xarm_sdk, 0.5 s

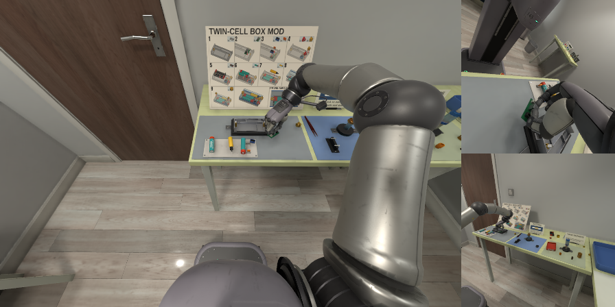R 509 -147 43, -5 3 -100, -56 83 5, 1, tips 14 29 90, 16 47 91, 5 37 53, -9 36 47. Base. Camera 124 0 455, 58 1 -82, 1 -100 0
arm.set_servo_cartesian([509.0, -147.1, 43.3, 177.0, -1.1, -145.8])
arm.set_gripper_position(12)
arm.move_thumb(14.4, 28.6, 90.0)
arm.move_index(15.6, 47.3, 91.4)
arm.move_middle(5.3, 37.5, 53.2)
arm.move_ring(-8.7, 36.2, 47.1)
base.move(0.0, 0.0, 0.0)

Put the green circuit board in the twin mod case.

arm.set_servo_cartesian([527.9, -136.5, 56.8, 176.9, -2.4, -186.9])
arm.set_gripper_position(1)
arm.move_thumb(15.0, 34.6, 87.5)
arm.move_index(16.8, 41.3, 87.6)
arm.move_middle(5.3, 37.5, 53.1)
arm.move_ring(-8.7, 36.2, 47.0)
base.move(-0.3, -0.2, 0.0)
